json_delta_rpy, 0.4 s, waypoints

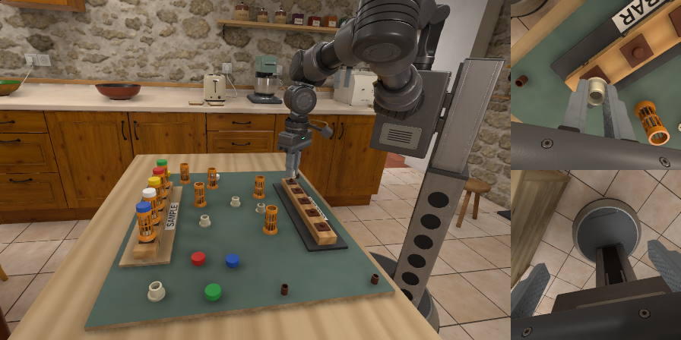R 317 14 1144, 0 0 -100, 0 -100 0, 110. L 267 501 924, 0 0 -100, 8 100 0, 17. Base. Camera -49 1160 1222, 52 -76 -38, -82 -58 5

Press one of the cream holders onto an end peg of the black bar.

{"right": {"position": {"x": -0.2, "y": 0.0, "z": 0.0}}, "left": {"position": {"x": -0.6, "y": -1.1, "z": -9.6}, "rotation": {"roll": 0.0, "pitch": -0.1, "yaw": 0.0}, "grip": 0.00}, "base": {"forward": -0.1, "left": 0.0, "turn_left": 0.0}}
